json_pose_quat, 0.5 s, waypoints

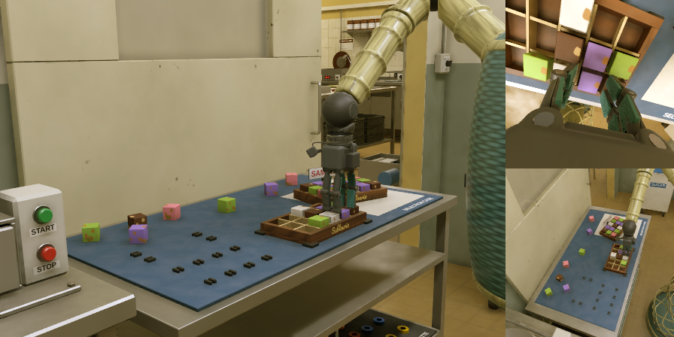R 528 -118 71, 0 0 -100, -15 -99 0, 52. Camera -27 1115 427, 54 -82 -19, -84 -55 -2
{"arm": {"position": [0.528, -0.118, 0.071], "rotation": [0.002, 0.997, -0.077, -0.001], "gripper": 0.052}}

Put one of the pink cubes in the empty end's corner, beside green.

{"arm": {"position": [0.549, -0.141, 0.123], "rotation": [0.002, 0.993, -0.114, -0.001]}}
